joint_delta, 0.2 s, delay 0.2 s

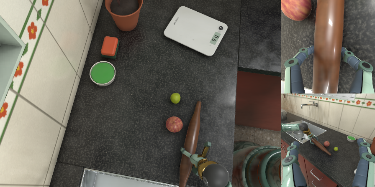R joints 42 25 4 129 101 -79 68, 331 -68 1179, 18 98 -7, 97 -16 17, 83, tips 0 -50 96, 0 49 97. L joints -29 51 28 130 54 -70 48, 311 330 883, 53 -7 -84, -73 -54 -41, 33, tips 0 22 96, 0 -23 96. Torso joints 374. Camera 296 502 1733, 31 -17 -93, -57 -82 -4

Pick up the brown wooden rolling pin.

L522512476481490502507485t500464476i500546459
